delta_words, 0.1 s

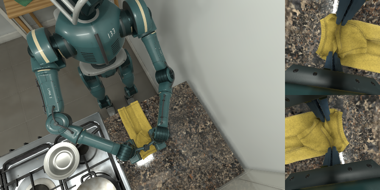R -11 956 22, 26 96 5, 43 -7 -90, 2. L 81 957 65, -8 99 -12, -43 7 90, 3. Base. Camera 1124, 2 94 35, 100 -2 0

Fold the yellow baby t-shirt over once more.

R left 4 up 11 away 7 tipnear 2 tipright 1 open 1 L left 3 up 11 away 7 tipnear 3 tipright 1 close 1 B500500500
